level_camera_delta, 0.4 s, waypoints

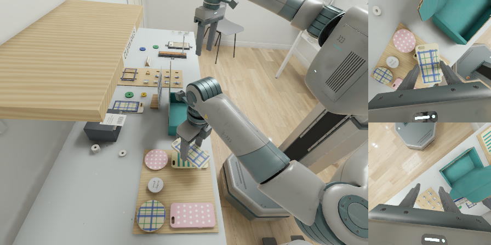R 117 355 745, 0 100 0, -70 1 -72, 63. L 69 525 330, 0 100 0, 67 0 74, 69. Base. Camera 1410, 6 75 66, 100 -8 0

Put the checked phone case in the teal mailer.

R461516517500542501482 L496492571500540500497 B500500500
